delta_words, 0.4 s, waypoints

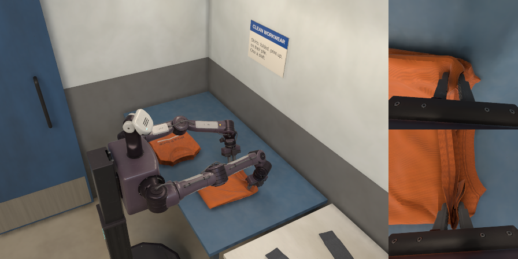R 307 1398 1377, -20 94 28, 89 6 45, 18. L 216 1398 1562, 10 94 -34, 89 6 45, 18. Base. Camera 2237, -1 58 81, 100 1 0

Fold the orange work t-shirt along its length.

R right 15 up 18 away 8 tipaway 4 tipright 9 open 7 L right 15 up 17 away 8 tipaway 5 tipright 9 open 8
